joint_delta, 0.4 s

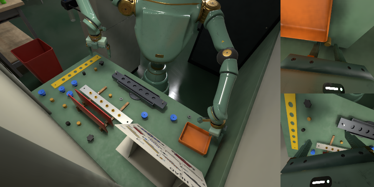R joints -1 125 -15 137 118 -59 55, 287 -379 1065, 0 0 -100, 0 100 0, 110. L joints 82 21 -120 36 -116 66 -109, 636 385 879, 21 38 -90, -87 49 0, 42. Torso joints 400. Base. Camera 964 -22 1657, -58 -8 -81, -16 99 2

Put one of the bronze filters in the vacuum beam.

L501502499505498500504500 B500500500
